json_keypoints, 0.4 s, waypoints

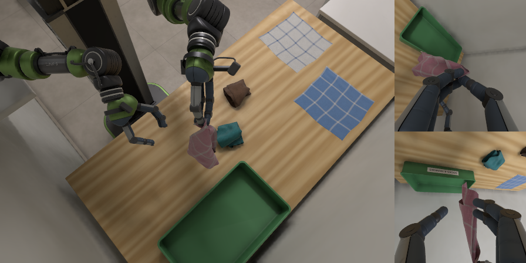R 423 -97 1081, 75 27 -61, -34 94 0, 46, tips 0 -32 145, 12 31 146, -12 31 147. L 528 -14 1235, 58 -49 -65, 25 -65 72, 0, tips 0 4 144, 12 -2 146, -12 -3 146. Base. Camera 675 -167 1750, -24 23 -94, 68 74 1
{"right": {"points": [333.5, -129.4, 1153.6, 434.5, -128.1, 1081.1, 412.2, -66.4, 1080.8], "thumb": [0.0, -31.7, 145.3], "index": [11.5, 31.2, 146.4], "middle": [-11.5, 30.7, 146.6]}, "left": {"points": [457.7, 44.7, 1313.0, 530.2, -20.5, 1242.4, 525.3, -7.5, 1228.1], "thumb": [0.0, 4.4, 143.7], "index": [11.5, -1.7, 146.4], "middle": [-11.5, -2.8, 146.2]}, "base": [0.0, 0.0, 0.000]}

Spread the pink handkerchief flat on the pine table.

{"right": {"points": [335.5, -98.8, 1149.0, 440.2, -105.1, 1085.1, 429.6, -53.7, 1084.2], "thumb": [0.0, -25.2, 144.8], "index": [11.5, 25.1, 146.0], "middle": [-11.5, 24.7, 146.1]}, "left": {"points": [457.5, 44.7, 1312.9, 530.2, -20.5, 1242.5, 525.2, -7.5, 1228.1], "thumb": [0.0, -17.1, 131.0], "index": [11.5, 17.7, 135.5], "middle": [-11.5, 15.8, 135.4]}, "base": [-0.1, 0.0, 0.000]}
